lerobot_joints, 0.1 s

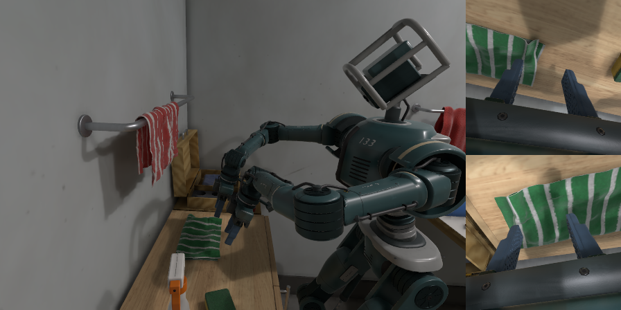R joints 84 31 -96 92 70 -74 64, 540 -122 85, 28 0 -96, -1 100 0, 57. L joints 86 24 -99 102 61 -78 84, 498 55 95, 38 1 -92, -2 100 0, 51. Torso joints 392. Base. Camera 513 781 585, -2 -95 -30, -100 1 3
{"right_j1.pos": 84.2, "right_j2.pos": 31.5, "right_j3.pos": -95.7, "right_j4.pos": 92.5, "right_j5.pos": 69.9, "right_j6.pos": -74.0, "right_j7.pos": 64.0, "right_grip.pos": 52, "left_j1.pos": 86.0, "left_j2.pos": 24.4, "left_j3.pos": -98.7, "left_j4.pos": 102.1, "left_j5.pos": 61.5, "left_j6.pos": -77.6, "left_j7.pos": 84.2, "left_grip.pos": 46, "t1.pos": 392.0, "forward.pos": 0.0, "left.pos": 0.0, "turn_left.pos": 0.0}

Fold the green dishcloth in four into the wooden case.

{"right_j1.pos": 83.2, "right_j2.pos": 26.1, "right_j3.pos": -95.2, "right_j4.pos": 84.7, "right_j5.pos": 71.8, "right_j6.pos": -74.2, "right_j7.pos": 61.8, "right_grip.pos": 56, "left_j1.pos": 85.8, "left_j2.pos": 24.3, "left_j3.pos": -98.8, "left_j4.pos": 102.0, "left_j5.pos": 61.2, "left_j6.pos": -77.3, "left_j7.pos": 84.2, "left_grip.pos": 46, "t1.pos": 395.0, "forward.pos": -0.2, "left.pos": -0.1, "turn_left.pos": 0.0}
